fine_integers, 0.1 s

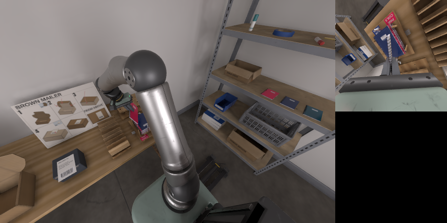R 530 -17 985, -7 -35 -93, 45 82 -34, 4. Base. Camera -4 101 1491, 55 -42 -72, -60 -80 0
53016,-1671,98535,7405,29840,-5663,378,0,0,0

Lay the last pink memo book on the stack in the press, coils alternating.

51425,-4272,98189,3353,30316,-7137,0,1,13,0
